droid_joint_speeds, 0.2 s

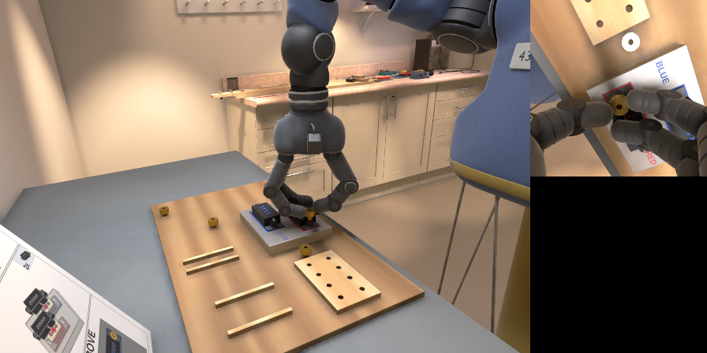R joints 121 32 -120 138 -63 8 -145, 518 -125 55, 1 0 -100, 91 -42 1, 4, tips 0 -17 158, 15 16 160, -15 3 155. Torso joints 608. Camera 749 333 319, -30 -89 -36, -94 34 -6

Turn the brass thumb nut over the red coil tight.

[-0.06, 0.02, 0.09, 0.03, -0.07, -0.01, 1.78, 1.00, 0.000, 0.000, 0.000, 0.000, 0.000, 0.000, 0.000, 0.000, 0.000, 0.000]
